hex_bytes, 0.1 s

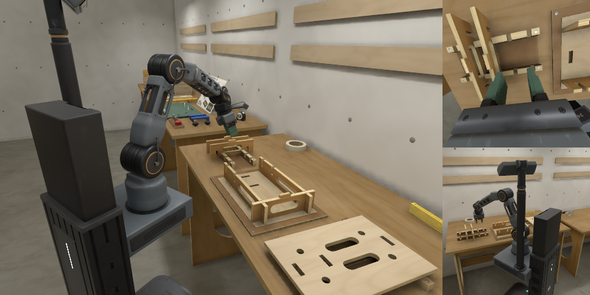R 48 398 1235, 32 94 11, 34 0 -94, 40. Base. Camera 563, 0 36 93, 100 0 0

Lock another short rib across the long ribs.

80E70284A80080080093D800800800
